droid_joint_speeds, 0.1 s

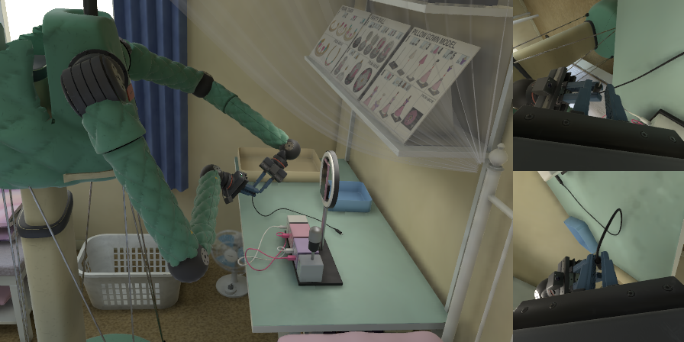R joints 24 12 -74 105 -31 -73 1, 613 205 125, 87 18 -47, -50 27 -82, 11. L joints 63 45 -93 89 114 -89 -68, 634 229 133, -68 -29 -67, 73 -38 -57, 23. Torso joints 873. Base. Camera 213 -1445 959, 22 89 -40, 98 -22 5

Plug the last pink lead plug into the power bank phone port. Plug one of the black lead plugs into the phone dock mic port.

[0.00, 0.00, 0.00, 0.00, 0.00, 0.00, 0.00, 1.00, 0.03, -0.01, 0.02, -0.02, 0.02, -0.04, 0.00, 0.79, 0.000, 0.000, 0.000, 0.00]
